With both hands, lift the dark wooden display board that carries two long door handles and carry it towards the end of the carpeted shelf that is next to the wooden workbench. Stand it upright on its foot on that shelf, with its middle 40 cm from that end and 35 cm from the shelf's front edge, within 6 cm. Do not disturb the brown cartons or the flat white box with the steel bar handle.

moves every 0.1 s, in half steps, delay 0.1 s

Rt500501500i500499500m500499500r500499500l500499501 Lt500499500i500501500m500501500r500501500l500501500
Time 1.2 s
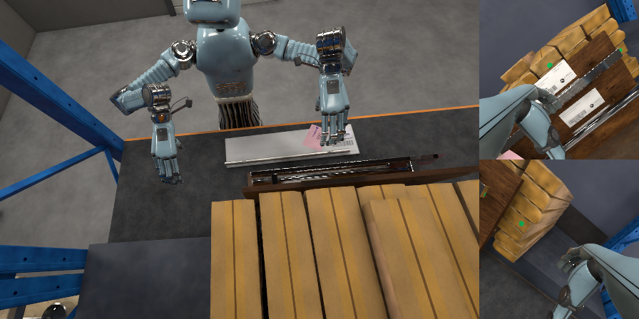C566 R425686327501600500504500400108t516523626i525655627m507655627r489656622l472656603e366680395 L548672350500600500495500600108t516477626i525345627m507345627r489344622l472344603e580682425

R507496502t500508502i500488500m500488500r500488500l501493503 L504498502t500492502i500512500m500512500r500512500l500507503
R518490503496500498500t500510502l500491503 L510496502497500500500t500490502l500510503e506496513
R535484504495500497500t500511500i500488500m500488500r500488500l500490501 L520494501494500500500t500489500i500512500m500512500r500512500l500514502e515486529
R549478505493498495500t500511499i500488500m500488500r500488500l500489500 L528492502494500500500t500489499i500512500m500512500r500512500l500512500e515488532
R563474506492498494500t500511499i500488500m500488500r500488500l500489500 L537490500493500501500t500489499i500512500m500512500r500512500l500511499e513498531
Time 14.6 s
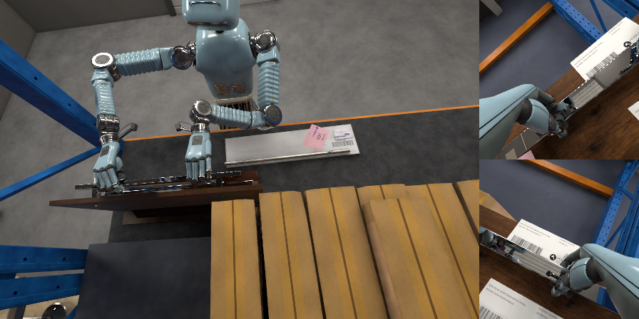C566 R378687308530579447507443418000t516584625i523600628m506593626r489596623l472608606e341674436 L444687311503581441497559581000t516418625i523405627m507406627r489399622l472384606e507709386

Re498504501 L507488518e507504502
R503486516e500502500 Le506502500
Re500502500
R503486516e500502500
Re498506501
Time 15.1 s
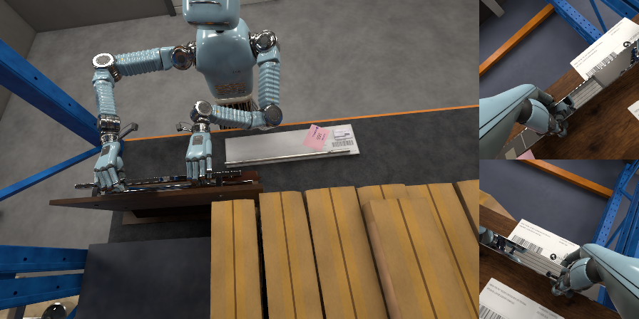C566 R378687309530579446507442419000t516586624i524602628m506594626r489596623l472609606e340675437 L444687311502580440497560580000t516416625i523405627m507406626r489399622l472383606e507710386

Re498504501
Re500500500
R505486512e500504497 L508488512
Re500504497
R505486515e500504497
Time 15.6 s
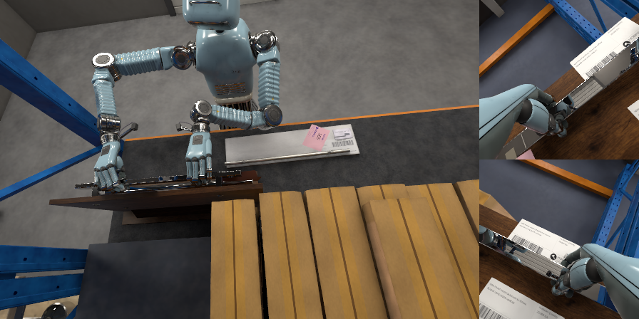C566 R378687309530579447507442419000t516586624i524602628m506594626r489596623l472609606e340675437 L444687311503580441497560580000t516416625i523405626m507406626r489399622l472383606e507710386

Re498508501
R503486516e499510498
Re498506501
hold
L506486516
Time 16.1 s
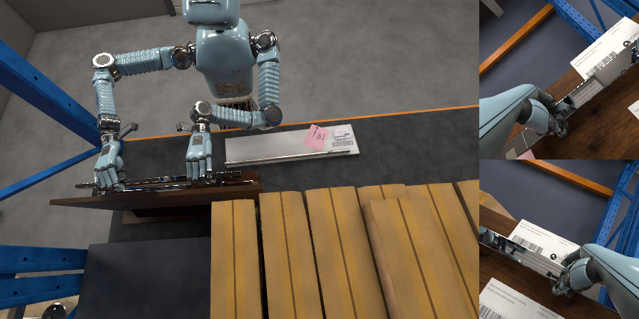C566 R378687309530579447507442419000t516586624i524602628m506594626r489596623l472609606e340675437 L444687311503580441497559580000t516416625i523405626m507406626r489399622l472383606e507710386

R508500509502498499500t501508497i500493498m500498499l500499500 L506500513501498502500t501492496i500505498m500501499r500502500l500501500
R506498510510500499500t500501500i500500501m500499500l500501500 L506498513508498501500t500501500i500501500m500501500r500501500l500501500e497490497
R502494509516500500500t500498501i500502500m500502500r500502500l500502500 L506494513517500501500t500503500i500498500m500498500r500498500l500498500e499468490
R501494510521500500500t500496501i500504500m500505500r500505500l500505500 L505494515523500502500t500506501i500497500m500496500r500496500l500496500e498460489
R502494511524500500500t500492502i500511499m500509500r500511500l500510500 L505492515524498500500t500508502i500489500m500487500r500493500l500489500
